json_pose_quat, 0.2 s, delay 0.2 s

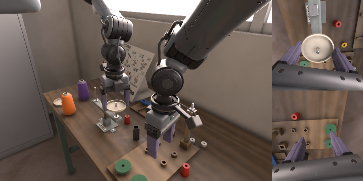R 274 -339 162, 0 0 -100, -98 -21 0, 66. L 290 -72 157, 0 0 -100, 98 -22 0, 81. Base. Camera -9 -592 528, 54 70 -46, 80 -61 1
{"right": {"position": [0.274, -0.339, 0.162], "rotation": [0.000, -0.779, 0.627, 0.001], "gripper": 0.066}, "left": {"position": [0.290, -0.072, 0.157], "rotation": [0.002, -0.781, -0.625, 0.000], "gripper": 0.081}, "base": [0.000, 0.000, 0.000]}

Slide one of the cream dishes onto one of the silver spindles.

{"left": {"position": [0.289, -0.073, 0.117], "rotation": [0.001, -0.780, -0.625, 0.000], "gripper": 0.071}}
